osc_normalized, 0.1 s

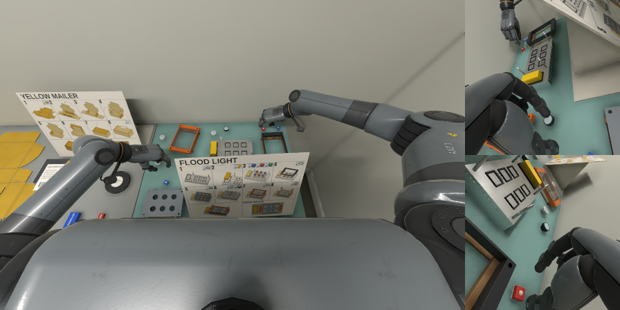R 626 -172 64, 33 8 -94, 1 100 9, 19, tips 17 22 124, 26 71 125, 6 44 75, -13 40 66. L 363 280 131, 0 0 -100, -49 87 0, 18, tips 17 -22 124, 26 -71 125, 6 -44 75, -13 -40 67. Base. Head 0 62. Camera 114 -1 689, 47 0 -88, 0 -100 0

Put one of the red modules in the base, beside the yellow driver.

[0.028, 0.002, -0.049, -0.007, -0.001, 0.000, 0.61, 0.000, 0.000, 0.000, 0.000, 0.000, 0.000, 0.000, 0.000, 0.000, 0.000, 0.000, 0.000, 0.000, 0.000, 0.000, 0.000, 0.000, 0.000, 0.62, 0.000, 0.000, 0.000, 0.000, 0.000, 0.000, 0.000, 0.000, 0.000, 0.000, 0.000, 0.000, 0.000, 0.000, 0.000, 0.000, 0.000]
